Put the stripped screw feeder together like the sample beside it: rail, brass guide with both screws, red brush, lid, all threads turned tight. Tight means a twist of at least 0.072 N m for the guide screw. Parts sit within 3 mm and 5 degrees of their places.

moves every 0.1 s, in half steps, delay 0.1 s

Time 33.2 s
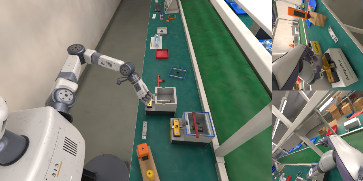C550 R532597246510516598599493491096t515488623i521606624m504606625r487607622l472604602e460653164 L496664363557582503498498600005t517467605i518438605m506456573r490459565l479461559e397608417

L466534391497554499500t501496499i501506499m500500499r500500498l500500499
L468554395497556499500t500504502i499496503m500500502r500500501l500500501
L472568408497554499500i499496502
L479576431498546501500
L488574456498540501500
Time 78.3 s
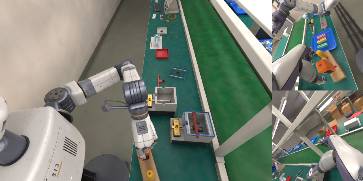C550 R533597246510516598599493491096t515488623i521606624m504606625r487607622l472604602e459653164 L487629293496600501474499597046t515496625i515413626m506456574r490460566l478461560e464616389

L530504610495444510500t500489500i500511500
L534510622493436511500t500490500i500511500
L534516628491434511500t500491500i500506500
L533520626491434511500t500501499i500504499
L533524626490434509500t501489498i502515497m500500498r500500498l501499498
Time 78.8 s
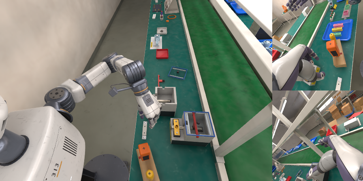C550 R532597246510516598599493491096t515488623i521606624m504606625r487607622l472604602e459653164 L493630317490599492436499577025t515482625i515427626m506456574r490460566l478461560e446617404

L533528626490434508500t500499500i500502500m501500500r499500500l501500500
L533530626489434506500t501488498i501510498m500500499r500500499l500500499
L531532627489434506500t499501500i499494501m500500501r500500501l500500501
L530532625489432504500i499494501
L530534623488432502500t499504501
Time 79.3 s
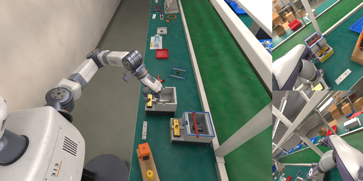C550 R532597246510516598599493491096t515488623i521606624m504606625r487607622l472604602e459653164 L501637347492597478405499532012t516473623i516436624m506456573r490460565l479461559e420616414

L530538623487434500500
L527540622487434498500
L527542622487434498500
L526544618488434496500
L527548615490434495500
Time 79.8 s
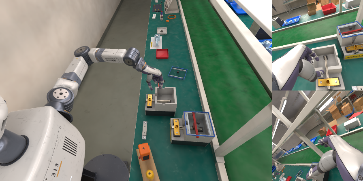C550 R532597246510516598599493491096t515488623i521606624m504606625r487607622l472604602e459653164 L508646376508594466403499476020t515478624i515429626m506456574r490460566l479461560e404611417

L527550613489434493500
L527554613489434491500
L525558614491432490500
L525564608492432490500
L525570601492434490500
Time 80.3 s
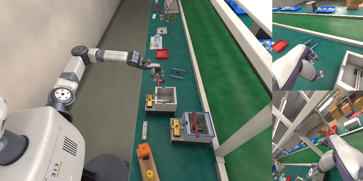C550 R532597246510516598599493491096t515488623i521606624m504606625r487607622l472604602e459653164 L515658404532589468430499429020t515478624i515429626m506456574r490460566l479461560e400610417

L523574589494436489500
L519578578496440489500
L514576556499446490500e538538494
L511568539499456492500e540530493
L509552520499468492500e534528493
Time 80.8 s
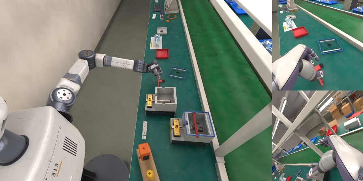C550 R532597246510516598599493491096t515488623i521606624m504606625r487607622l472604602e460653164 L521677427553584487477500403020t515478624i515429626m506456574r490460566l479461560e409620416

L506538511498478494500
L501522504499488498500
hold
hold
L498518501
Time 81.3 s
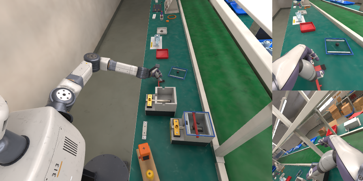C550 R532597246510516598599493491096t515488623i521606624m504606625r487607622l472604602e460653164 L522683429557582494490500400020t515478624i515429626m506456574r490460566l479461560e412623415

L496536501500498500500t500494500i500505500
L494542502
L498530501t500495500i500506500
L500516500t500496500i500506500
L500506500t500496500i500506500
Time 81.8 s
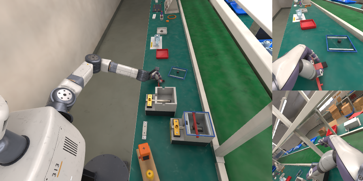C550 R532597246510516598599493491096t515488623i521606624m504606625r487607622l472604602e460653164 L521690430557582495491500400012t515472624i515434626m506456574r490460566l479461560e413625414

Lt500496500i501506500
Lt500497499i501505499
L500504500t500490497i501511496m500500498r500500498l500500498
Lt501483495i502516494m500500497r500500497l501500497
Lt501482494i503516494m500500497r500500497
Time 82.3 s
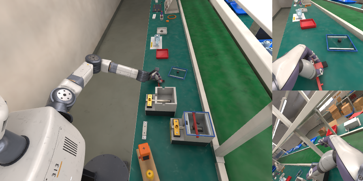C550 R532597246510516598599493491096t515488623i521606624m504606625r487607622l472604602e460653164 L521690430557582495491500400008t516471624i515439625m506456573r490460565l479461559e413625414

Lt501481494i503516494m500500497r500500497l501499497
Lt500482494m500500497r500500497
L500496500i502517494m500500497r500500497l500500498
L501484502m500500497r500500497l500500498
L501468502503504501500t501485496i502514495m500500497l500500498
